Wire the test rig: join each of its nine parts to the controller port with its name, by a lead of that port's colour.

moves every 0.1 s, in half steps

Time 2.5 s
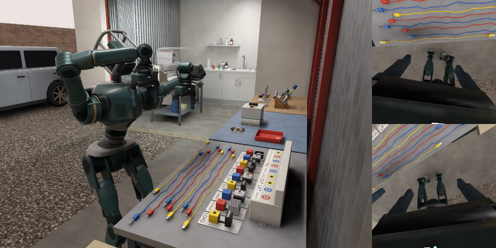C515 R457558533500600500434500424110e385515515 L499578586500600501434501425110e518535659

hold
R500494500 L500494500
R500482500e500482500 L500482500e500482500
R500464500e500464500 L500464500e500464500
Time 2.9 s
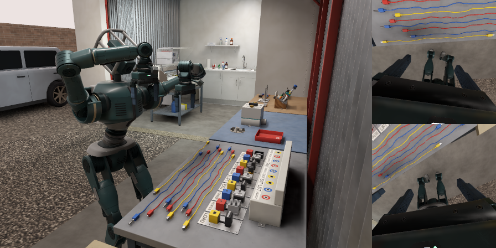C515 R457555533500600500434500424110e386514515 L499575586500600501434501425110e518533659

R500452500e500454500 L500452500e500454500
R500448500e501454502 L500448500e500454500
R500450500e501456502 L500452500e499456498
R500458500e500458500 L500458500e500458500
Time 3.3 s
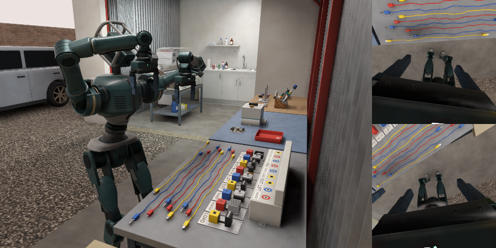C515 R457544533500600500434500424110e386504516 L499565586500600501434500425110e518523658

R500460500e500458500 L500460500e500458500
R500466500e499460498 L500466500e501460502
R500480500e498470496 L500480500e503472501
hold
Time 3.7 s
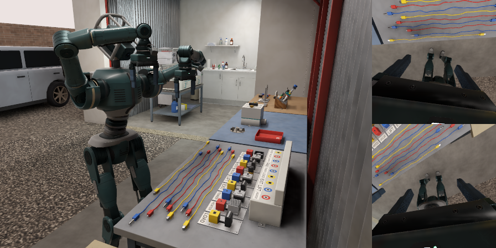C515 R457538533500600500434500424110e385496515 L499559586500600501434501425110e518515659

hold
hold
hold
hold
hold
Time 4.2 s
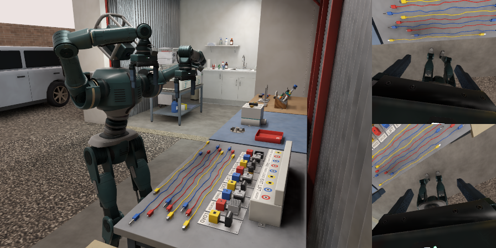C515 R457538533500600500434500424110e385496515 L499559586500600501434501425110e518515659

R503500505502500499500
R506502511504502495500
R509502518508504494500
R511502526511508492500e494498501
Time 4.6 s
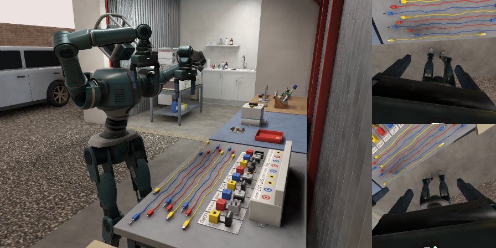C515 R458538535503600503433504425110e385496515 L499559586500600501434501425110e518515659

R516504534517510489500e490494503
R518504542519510485500e489496501
R519502551524512485500e488500499
R518502559529514487500e490500498
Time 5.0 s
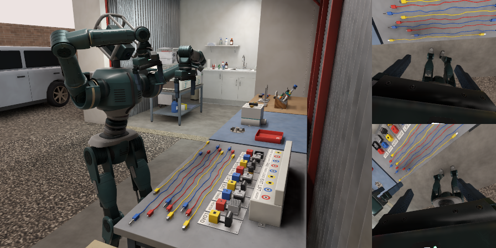C515 R462539544513598516429521433110e383496515 L499559586500600501434501425110e518515659

R518504567536518490500e490498498
R518502576543520491500e488498499
R514500581546524493500e487500500
R513498584554528498500e487500500
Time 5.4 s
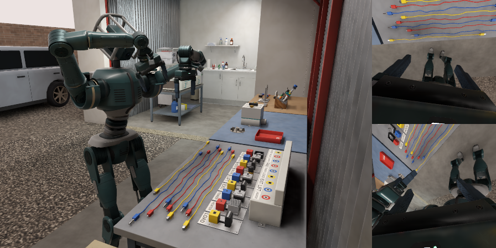C515 R466540560524588541423543453110e381495515 L499559586500600501434501425110e518516659

R514496581558534503500e488500499
R517492575560540506500e487500498
R522488563563548512500e486498499
R527488547565556515500e486500499
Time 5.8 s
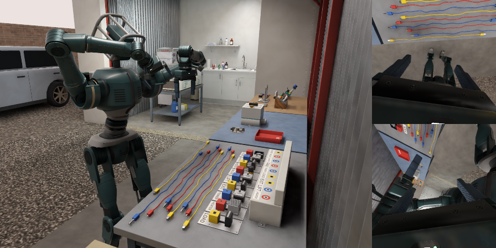C515 R471538577540562568413549506110e379495515 L499559586500600501434500425110e518515659

R535492527565564520500e485500497
R542500502563570525500e489502497
R552512474563578532500e494502497
R559528445563586537500e502506495
